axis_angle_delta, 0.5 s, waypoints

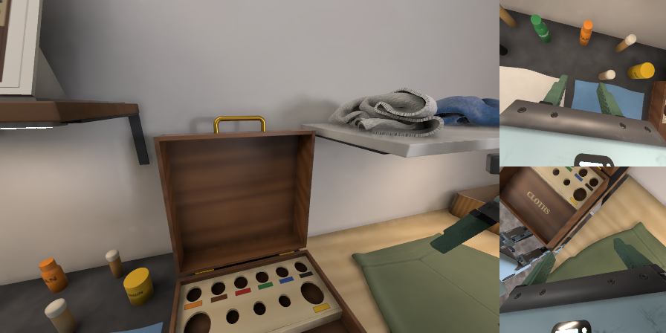R 350 -336 179, 21 40 -89, 88 -47 -1, 110. L 425 359 128, 50 3 -87, 8 -100 1, 56. Base. Head -9 20. Camera 237 -14 396, 93 -14 -34, -15 -99 0

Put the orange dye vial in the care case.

right position: 0.0 0.0 0.0
left position: 6.2 1.2 -1.5; rotation: 0.37 0.03 0.93 1.1; gripper: 5.3
base: 0.0 0.0 0.0
